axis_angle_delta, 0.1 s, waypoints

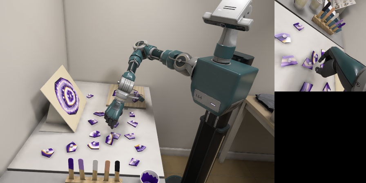R 391 -288 878, 1 -21 -98, 81 57 -12, 9, tips 15 30 125, 15 63 125, 6 43 74, -10 40 66, -21 39 60. Base. Camera 805 391 1512, -55 -69 -47, -81 58 10

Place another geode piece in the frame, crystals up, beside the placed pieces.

position: 3.3 2.2 -0.7; rotation: -0.84 -0.15 -0.52 4.6; gripper: 1.0; thumb: 0.0 0.1 0.0; index: 0.0 0.0 0.0; middle: 0.0 0.0 0.0; ring: 0.0 0.0 0.0; little: 0.0 0.0 0.0
base: 0.0 0.0 0.0
